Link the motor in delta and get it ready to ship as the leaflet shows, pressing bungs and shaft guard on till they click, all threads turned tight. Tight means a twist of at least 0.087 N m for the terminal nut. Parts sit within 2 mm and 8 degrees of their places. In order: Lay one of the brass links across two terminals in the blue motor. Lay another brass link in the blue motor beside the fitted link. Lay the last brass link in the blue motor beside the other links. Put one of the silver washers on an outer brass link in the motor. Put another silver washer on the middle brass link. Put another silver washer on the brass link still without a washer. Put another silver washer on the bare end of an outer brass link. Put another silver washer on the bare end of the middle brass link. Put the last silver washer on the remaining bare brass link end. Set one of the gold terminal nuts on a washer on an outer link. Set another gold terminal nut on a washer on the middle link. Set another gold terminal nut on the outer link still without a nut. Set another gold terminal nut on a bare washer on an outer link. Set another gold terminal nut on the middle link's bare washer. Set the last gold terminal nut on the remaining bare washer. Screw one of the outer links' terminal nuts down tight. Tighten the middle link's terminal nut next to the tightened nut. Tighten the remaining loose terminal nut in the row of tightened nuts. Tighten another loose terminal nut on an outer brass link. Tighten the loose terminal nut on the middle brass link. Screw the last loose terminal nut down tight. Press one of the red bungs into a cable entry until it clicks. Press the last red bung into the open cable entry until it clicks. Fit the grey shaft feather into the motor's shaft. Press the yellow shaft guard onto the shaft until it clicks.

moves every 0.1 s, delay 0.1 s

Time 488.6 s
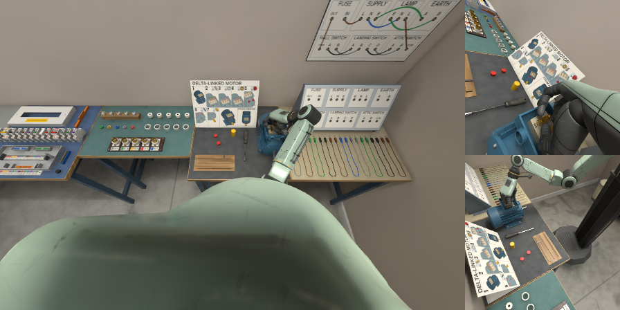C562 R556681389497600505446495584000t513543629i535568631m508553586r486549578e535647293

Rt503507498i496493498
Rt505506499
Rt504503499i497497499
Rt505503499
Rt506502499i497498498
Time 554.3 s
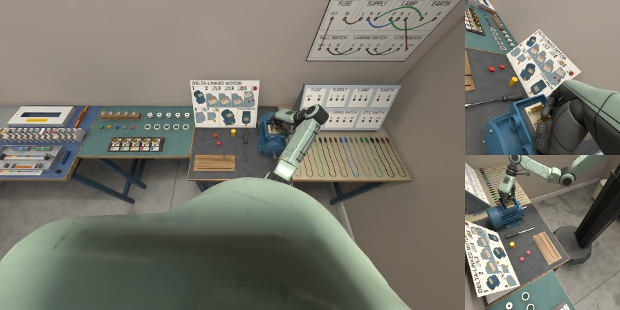C562 R563681389497600505446495584004t520539629i526571631m508553586r486549578e539645294

Rt494506500i506495500
Rt499506499i501494499
Rt503506499i497494499
Rt504506499i495494498
Rt504503500
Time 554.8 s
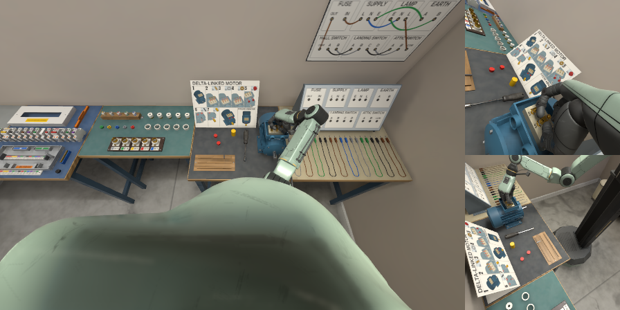C562 R563681389497600505446495584000t513547628i534564630m508553586r486549578e539645294

Rt504502499i497497498
Rt505502499i497497498
Rt506502498i496497497
Rt507502498i496498497
Rt507503498i496497497
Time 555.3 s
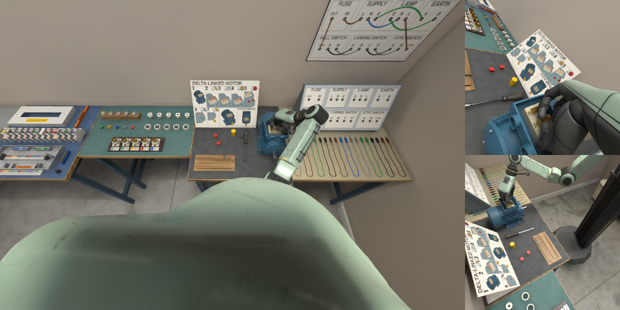C562 R563681389497600505446495584000t515546629i530565632m508553586r486549578e539645294

Rt507503498i497497498
hold
hold
Rt502498500i499502500
Rt502495500i499505500
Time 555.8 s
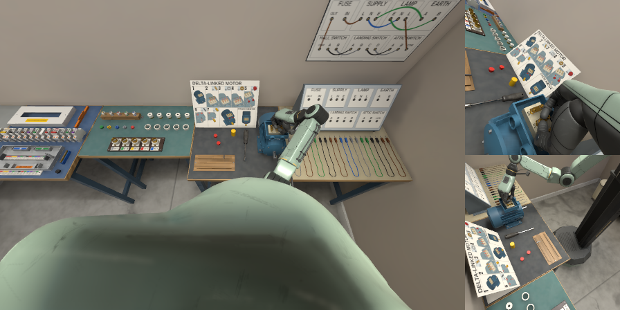C562 R564681389497600505446495584000t521544629i525567631m508553586r486549578e539645294

Rt500495500
Rt495497500i503503500
Rt491501500i508499500
R500500500t489505500i510496500
Rt492506500i507495500
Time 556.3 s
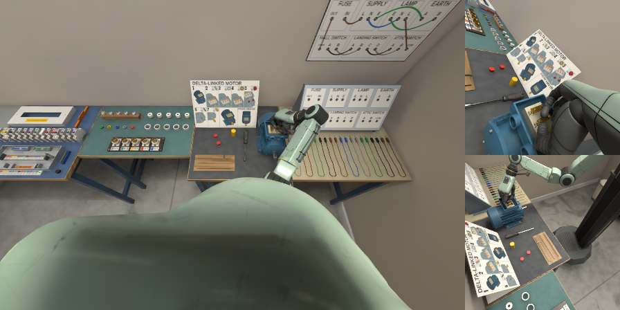C562 R563681389497600505446495584004t518539629i528571631m508553586r486549578e539645294

Rt497506499i502494499
Rt501506499i498494499
Rt504506498i496493498
Rt504504500i496496499
Rt504503499
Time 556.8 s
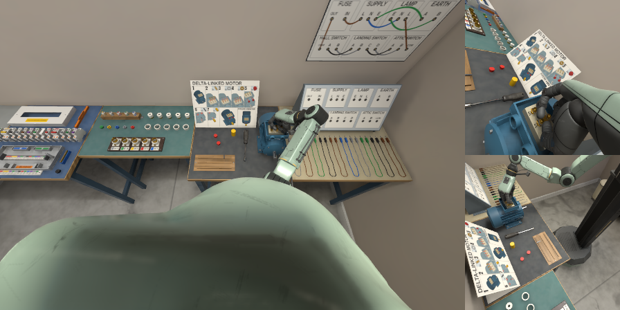C562 R563681389497600505446495584000t513547628i533563630m508553586r486549578e539645294

Rt505502499
Rt506502498i497497497
Rt506502498i496498497
Rt507503498i496498497
Rt506503498i496497498
